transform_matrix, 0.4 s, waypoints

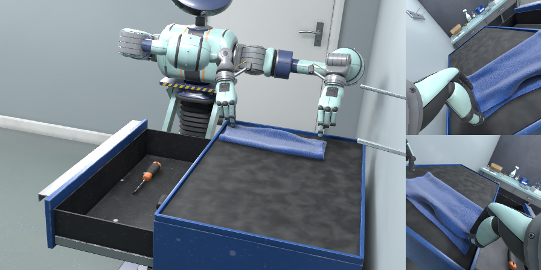R 428 243 185, -2 20 -98, 99 13 1, 0, tips 16 39 123, 16 55 124, 7 45 63, -10 43 55. L 447 532 217, 0 1 -100, -100 2 0, 44, tips 16 -7 124, 15 -88 125, 7 -44 74, -10 -40 66. Camera 1979 574 779, -89 -25 -38, -29 96 6
right matrix: -0.132 0.991 -0.018 0.428 0.970 0.133 0.204 0.243 0.205 0.010 -0.979 0.185; gripper: 0.000; thumb: 0.016 0.039 0.123; index: 0.016 0.055 0.124; middle: 0.007 0.045 0.063; ring: -0.010 0.043 0.055
left matrix: -0.018 -1.000 -0.001 0.447 -1.000 0.018 0.014 0.532 -0.013 0.001 -1.000 0.217; gripper: 0.044; thumb: 0.016 -0.007 0.124; index: 0.015 -0.088 0.125; middle: 0.007 -0.044 0.074; ring: -0.010 -0.040 0.066

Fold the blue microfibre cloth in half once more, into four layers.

right matrix: -0.132 0.991 -0.018 0.428 0.970 0.133 0.204 0.244 0.204 0.010 -0.979 0.185; thumb: 0.016 0.047 0.121; index: 0.018 0.046 0.121; ring: -0.010 0.043 0.056
left matrix: -0.018 -1.000 0.001 0.449 -1.000 0.018 0.006 0.531 -0.006 -0.001 -1.000 0.213; gripper: 0.036; thumb: 0.016 -0.014 0.125; index: 0.015 -0.080 0.125; ring: -0.010 -0.040 0.065
